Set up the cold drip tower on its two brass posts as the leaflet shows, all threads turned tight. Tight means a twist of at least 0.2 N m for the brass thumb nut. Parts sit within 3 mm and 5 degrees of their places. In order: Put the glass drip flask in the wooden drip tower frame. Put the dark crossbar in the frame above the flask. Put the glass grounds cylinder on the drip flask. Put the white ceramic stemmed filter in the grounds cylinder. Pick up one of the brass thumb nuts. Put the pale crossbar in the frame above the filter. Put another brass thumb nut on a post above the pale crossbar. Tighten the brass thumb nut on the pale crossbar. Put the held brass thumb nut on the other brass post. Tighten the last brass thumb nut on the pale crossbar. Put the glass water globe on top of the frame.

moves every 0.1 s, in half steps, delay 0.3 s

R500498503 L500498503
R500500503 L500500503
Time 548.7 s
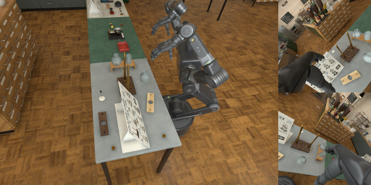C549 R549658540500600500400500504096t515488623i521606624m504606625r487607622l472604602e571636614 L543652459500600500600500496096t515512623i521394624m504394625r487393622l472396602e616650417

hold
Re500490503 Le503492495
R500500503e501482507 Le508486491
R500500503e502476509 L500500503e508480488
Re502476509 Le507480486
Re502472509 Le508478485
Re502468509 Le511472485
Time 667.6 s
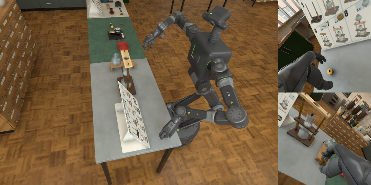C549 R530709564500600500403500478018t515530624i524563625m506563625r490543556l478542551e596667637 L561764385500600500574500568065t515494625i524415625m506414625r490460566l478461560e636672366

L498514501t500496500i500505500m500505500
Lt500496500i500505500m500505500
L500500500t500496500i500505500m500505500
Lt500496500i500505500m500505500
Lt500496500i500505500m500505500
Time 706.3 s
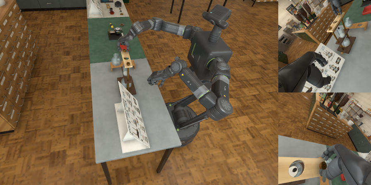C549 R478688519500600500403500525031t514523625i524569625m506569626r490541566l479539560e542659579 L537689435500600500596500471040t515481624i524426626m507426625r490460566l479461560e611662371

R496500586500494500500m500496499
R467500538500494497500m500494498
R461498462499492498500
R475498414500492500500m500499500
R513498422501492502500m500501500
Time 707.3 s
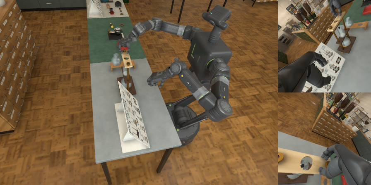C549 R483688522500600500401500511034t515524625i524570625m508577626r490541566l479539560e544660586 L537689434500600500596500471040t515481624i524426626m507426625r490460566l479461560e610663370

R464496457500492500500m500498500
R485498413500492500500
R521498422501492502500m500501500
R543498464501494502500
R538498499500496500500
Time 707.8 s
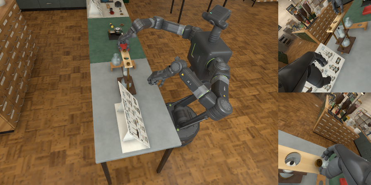C549 R478688521501600500400501505032t513522625i524569625m506569625r490541566l479539560e544660586 L537689435500600500596500471040t515481624i524426626m507426625r490460566l479461560e610662371

hold
R505498506
hold
hold
R503498531500498500500m499498500e509496524
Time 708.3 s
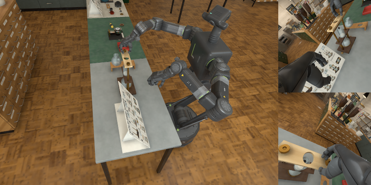C549 R484687518500600500400500502031t515524625i524569625m507571626r490541566l479539560e544661586 L538689435500600500596500471040t515481624i524426626m507426625r490460566l479461560e610662370

R502498577500496500500e524502560
R486498590500494500500e527504563
R466502562500494500500m499491498e511508525
R464498494500492500500i498494499m500497499e488498473
R480498426500492500500i499499500m500500499e474494438
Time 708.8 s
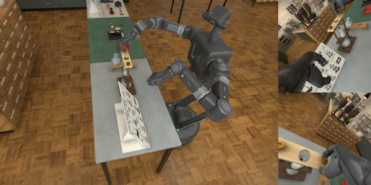C549 R482688528500600500400500499033t515524625i525574626m506571626r490541566l479539560e547661594 L537689434500600500596500471040t515481624i524426626m507426625r490460566l479461560e611662370

R514498413500492500500m500501500
R543496446500492503500
R543496517500492503500
R521498581500492500500
R486498590499492498500
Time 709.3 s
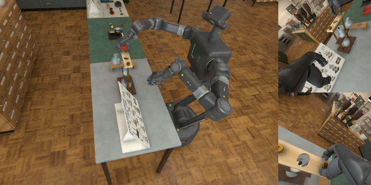C549 R481688518500600500400500493031t515524625i523569626m506569625r490541566l479539560e544661587 L537689434500600500596500471040t515481624i524426626m507426625r490460566l479461560e610662371

R459502557500494497500m499492498
R463500487500494500500i499493499
R486498423500492500500i500498500e475490442
R523496415501492502500m500501500
R548496452498492501500m500501500
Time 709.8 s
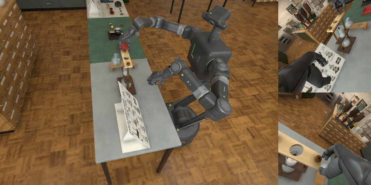C549 R478688528500600500401500486029t515524625i523569626m506569625r490541566l479539560e547662593 L537689436500600500596500471040t515481624i524426626m507426625r490460566l479461560e610662370

R542498522500494500500
R513498581500492500500
R478498586500492500500
R453500553499492498500m499492499
R464500485499492498500i499494499
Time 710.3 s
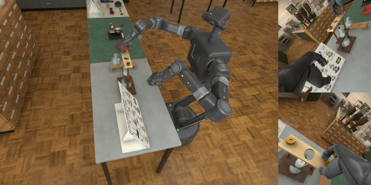C549 R484687523500600500402500479033t515524625i523569626m507577627r490541566l479539560e547662594 L538689434500600500596500471040t515481624i524426626m507426625r490460566l479461560e610663370

R496498423500492500500m500499500e476490447
R531496419501492502500
R554496458500492503500
R537496526500494500500
R504498583500494500500
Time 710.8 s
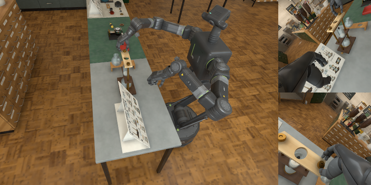C549 R479688520501600500404501472032t513522625i524569626m506569625r490541566l479539560e546662590 L537689435500600500596500471040t515481624i524426626m507426625r490460566l479461560e610662371

R467498582499492498500
R449502548500494500500
R467500483500492500500i498494499
R504498424500492500500
R540496423500492500500e486494467
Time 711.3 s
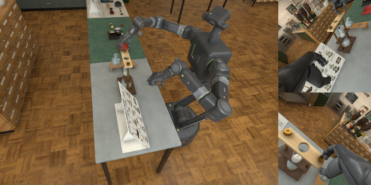C549 R479688530500600500406500467030t515524625i524570626m506570625r490541566l479539560e549663597 L537689435500600500596500471040t515481624i524426626m507426625r490460566l479461560e610662370

R557496463500492500500e505496509
R536496530500494500500i500501500
R495500582500492500500
R460498577498492501500
R442502543500494500500 L499496506
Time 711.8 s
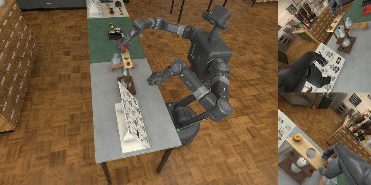C549 R485688520500600501408500460030t515524625i523569625m506569625r490541566l479539560e548663594 L538689434500600500596500471040t515481624i524426626m507426625r490460566l479461560e611662370

R455500506i499494499
R478496490500496500500
hold
hold
hold
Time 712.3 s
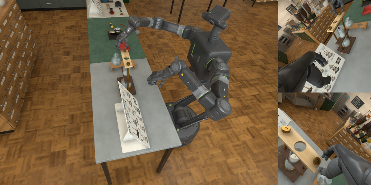C549 R475688529500600500410500456030t515525625i524569625m506569625r490541566l479539560e548664595 L537689435500600500596500471040t515481624i524426626m507426625r490460566l479461560e610662371

hold
hold
R498500501
hold
hold
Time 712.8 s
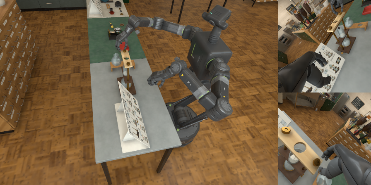C549 R475688529500600500411500455029t515525625i524569625m506569625r490541566l479539560e548664594 L537689435500600500596500471040t515481624i524426626m507426625r490460566l479461560e610662370

hold
R524498460500498500500
R545498429500496500500
R561498442500492500500e496498493
R554496489498492501500e513496528
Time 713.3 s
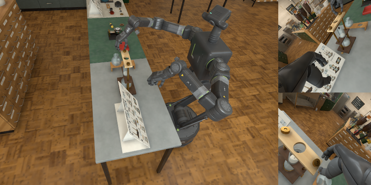C549 R476688527500600500411500455029t515525625i524569625m506569625r490541566l479539560e547664594 L537689435500600500596500471040t515481624i524426626m507426625r490460566l479461560e610662370

R514496554500492500500
R473498583500492500500
R445500562500492500500
R449502511499494498500
R492498450499492498500
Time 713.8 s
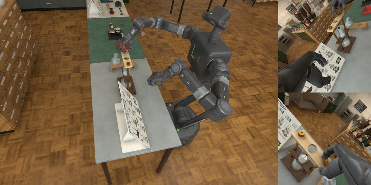C549 R482687526500600500414500449033t515524625i524571626m507574626r490541566l479539560e549664598 L538689434500600500596500471040t515481624i524426626m507426625r490460566l479461560e611662370

R536496421500492500500
R561496449501492502500
R556496498500492503500
R509498558500492500500
R463500580500492500500
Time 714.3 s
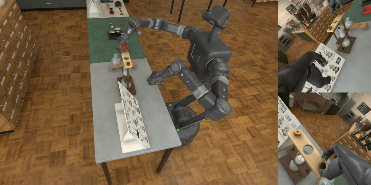C549 R482688519500600500418500443032t514522625i524569625m506569625r490541566l479539560e547664593 L537689435500600500596500471040t515481624i524426626m507426625r490460566l479461560e610662371

R438502554500494497500e496492493
R448502507500494500500
R497498450500492500500
R545498429501492502500
R568496456501492502500
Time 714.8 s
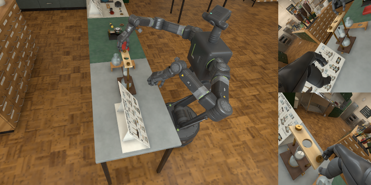C549 R475688527500600499422500437030t515524625i524569625m506569625r490541566l479539560e548664595 L537689435500600500596500471040t515481624i524426626m507426625r490460566l479461560e610662370

R557496502498492501500
R502498556500494500500
R453500575499492498500
R432500546500492500500
R447502502500494500500i499498500m499495499
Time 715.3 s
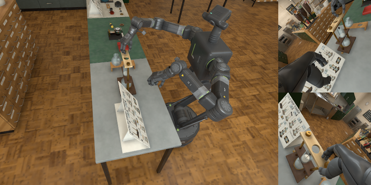C549 R485688523500600500426500433031t515524625i524569625m507572626r490541566l479539560e549665597 L538689435500600500596500471040t515481624i524426626m507426625r490460566l479461560e611662370

R502498449500492500500
R553494432500492500500e494498487
R573494463501492502500e509500521
R556496508498492501500e518504537
R498500557500494500500e516506531
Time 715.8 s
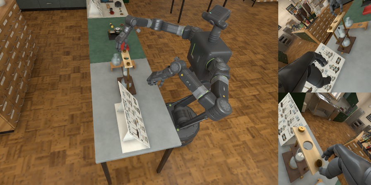C549 R479688522501600500431501428034t510520625i524569626m506569625r490541566l479539560e547665592 L537689435500600500596500471040t515481624i524426626m507426625r490460566l479461560e610662371

R447498570499492498500e503500503
R427502540500494500500m500498499e484492472
R448500494500492500500m500494498
R507500450500492500500m500499500
R557494440501492502500
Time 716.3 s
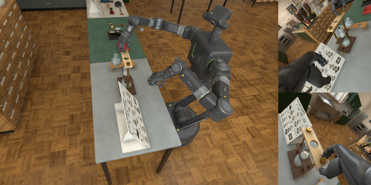C549 R478688529500600500436500424031t515524625i524572626m506570626r490541566l479539560e548665595 L537689434500600500596500471040t515481624i524426626m507426625r490460566l479461560e611662370

R549496477
R516498516
R487502534
hold
hold
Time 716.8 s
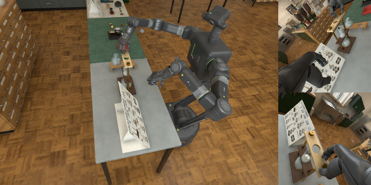C549 R481688523500600500439500420030t515524625i524569626m506569626r490541566l479539560e547666593 L538689435500600500596500471040t515481624i524426626m507426625r490460566l479461560e610662370

hold
R504496502
hold
hold
R503496503
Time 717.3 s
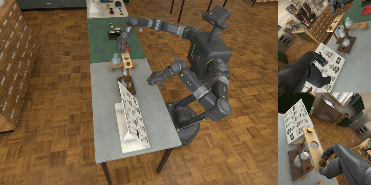C549 R480688524500600500439500420030t515524625i524569626m506569626r490541566l479539560e547666594 L537689435500600500596500471040t515481624i524426626m507426625r490460566l479461560e610662370

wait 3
R503498500t500503500i500496500m500497500
Rt500505500i500494500m500494500
Rt500505500i500494500
Rt499505500i500494500m500494500
Rt499505500i500494500m500500499
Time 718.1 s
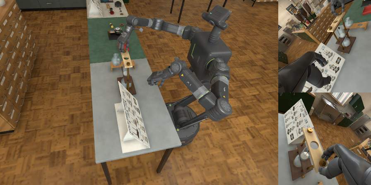C549 R480688525500600500439500421024t516527625i524566626m506566626r490541566l479539560e547666594 L537689435500600500596500471040t515481624i524426626m507426625r490460566l479461560e610662370

Rt500507498i499496499m500496498l500500499
Rt502520493i498491496m499489495r500500497l501500498
Rt504530487i497486494m499484493l501500497
Rt503523491i498488495m499487494r500500497
Rm500487495r500500497l501500497
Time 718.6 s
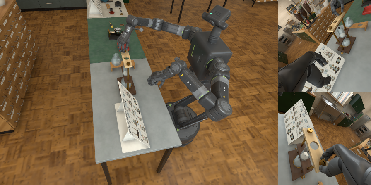C549 R480688524500600500439500420017t515531624i524562626m506564625r490541565l479539559e547666594 L537689435500600500596500471040t515481624i524426626m507426625r490460566l479461560e610662370

Rt503525490i498487495m500486494r500500497
Rt503529487i498485494m500484493r500500497l500500498
R503496503500504500500t504532486i497484494m499483493r500500497l500500498
R503496503500518500500m499483492l500501498
R501496502500536500500r500501498l500501498
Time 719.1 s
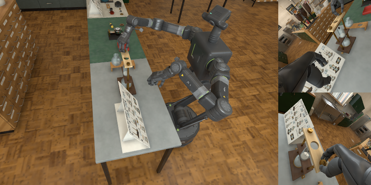C549 R480688524500600500439500420016t516531624i524561625m507564625r491540560l479539555e547666594 L537689435500600500596500471040t515481624i524426626m507426625r490460566l479461560e610662370

R501496502500548500500r499501498
R501496504500550500500
R501496504500550500500i498485494m498482492r499501499l500501499
R501496504500550500500
R501496504500552500500t509532485r500501499l500501499e498482494
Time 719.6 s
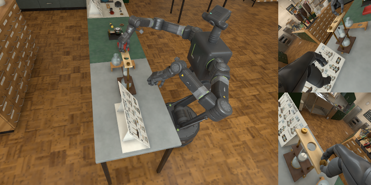C549 R481688524500600500418500443016t512532624i523560625m507565625r490541557l479540552e548665595 L537689435500600500596500471040t515481624i524426626m507426625r490460566l479461560e610662370

R501496504500552500500
R499496506500552500500
R499496506500550500500t513531486m499481491r500501499l500501500
R499496506502552499500
R501496507502548499500
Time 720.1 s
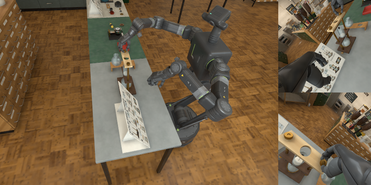C549 R481688524500600499402500481014t509533623i525559625m506565625r490542556l478541551e547662593 L537689435500600500596500471040t515481624i524426626m507426625r490460566l479461560e610663370

R501496507502534499500t516531486m498480491
hold
Rt519531485
hold
Rt519531485i495486494m502481491
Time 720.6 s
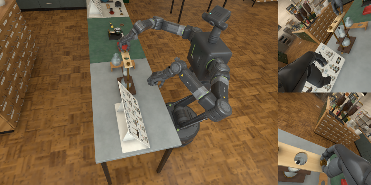C549 R481688523500600499400500506013t508533623i525558624m504564625r490543556l478542551e545660589 L537689435500600500596500471040t515481624i524426626m507426625r490460566l479461560e610663370

R503498503500500500500
hold
Rt519532485
hold
R503498503500500500500t520532484i496484493m499480490
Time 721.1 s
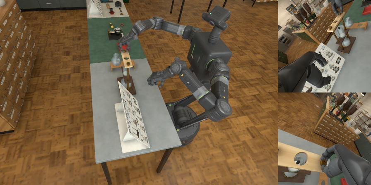C549 R481688524500600499400500505014t509533623i525560625m506565626r490543556l478542551e545661589 L537689435500600500596500471040t515481624i524426626m507426625r490460566l479461560e610663371

hold
hold
hold
Rt513523491i497488495m501486494
R499496506500506500500t505507499i499497499m501496499
R499496508502508499500t500499500i500501500m500501500
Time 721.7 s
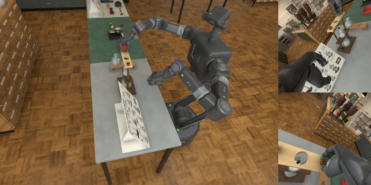C549 R481688524500600499400500504014t510533623i525559625m504564625r490543556l478542551e545661589 L537689435500600500596500471040t515481624i524426626m507426625r490460566l479461560e610663370

Rt500499500i499502500
Rt501499500i499502500m499502500
Rt501499500i499501500m500503500
Rt502494500i500505500m500506500r500499502l500499501
Rt503487500i500512500m501511500r500499504l501498503
Rt503484501i499518500m502515500l501498506
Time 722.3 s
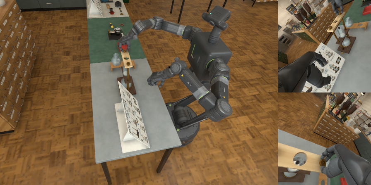C549 R480688524500600500400500507020t510530624i525564625m503566626r490543556l478542551e545660588 L537689435500600500596500471040t515481624i524426626m507426625r490460566l479461560e610663370

Rt503483501i499518500m502517500r500499506l500499504
Rt502484500i499516500m501517500r500500504l500500502
Rt501488500i499510500m501510500r500501503l500500502
Rm501503500r500500502
hold
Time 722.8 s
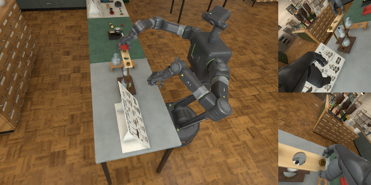C549 R480688524500600500400500508060t514510625i524585625m506586626r490541562l478540556e545660588 L537689435500600500596500471040t515481624i524426626m507426625r490460566l479461560e610663370

Rl501500501
Rr500499501
hold
Rr500499501l500499501
R501492502r500500501
R503476503
R501458510
R496444532500494500500
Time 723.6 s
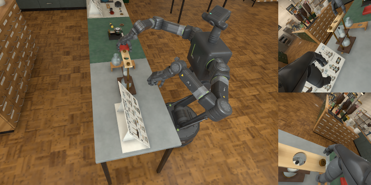C549 R480688524500600500400500508076t515501625i524592625m507592626r490540566l479539559e545660588 L537689435500600500596500471040t515481624i524426626m507426625r490460566l479461560e610663370

R488448557500488500500
R473486580498484501500
R462534589498482501500
R456570588500482500500
R454578580500484500500e523540543
